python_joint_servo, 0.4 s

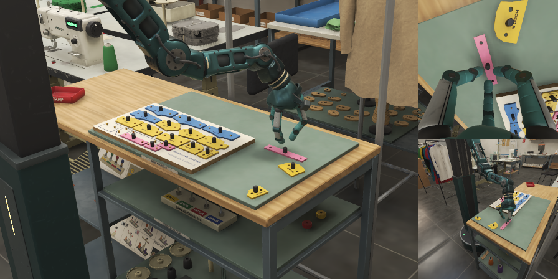R joints 10 26 60 -24 -53 -141, 563 -123 68, -1 0 -100, -76 65 0, 24, tips 0 -20 153, 17 10 152, -18 10 153. Torso joints 811. Base. Camera -479 -1097 725, 56 71 -42, 77 -64 -5
arm.servo_j([0.176, 0.446, 1.053, -0.425, -0.921, -2.455])
arm.gripper.move(0.024)
arm.move_thumb(0.000, -0.020, 0.153)
arm.move_index(0.017, 0.010, 0.152)
arm.move_middle(-0.018, 0.010, 0.153)
torso.move(0.811)
base.move(0.000, 0.000, 0.000)

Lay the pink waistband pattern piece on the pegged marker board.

arm.servo_j([0.178, 0.451, 1.028, -0.435, -0.899, -2.443])
